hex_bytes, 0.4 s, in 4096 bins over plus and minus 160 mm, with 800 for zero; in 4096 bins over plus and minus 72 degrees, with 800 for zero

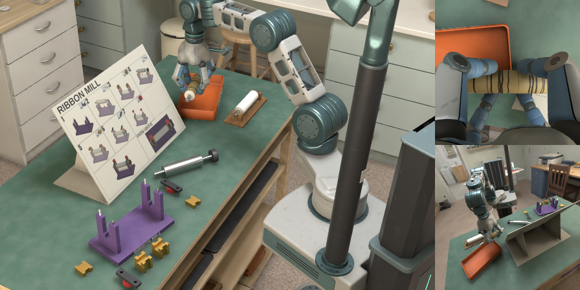R -54 961 1641, -1 100 1, -84 0 -54, 47, tips 0 -33 157, 33 0 157, 0 34 157, -34 0 157. Base. Camera 1090, 1 59 81, 100 -2 0

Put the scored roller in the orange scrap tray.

5414EC9848058017A0CC08008008008007F38008008008008007F3800800800800
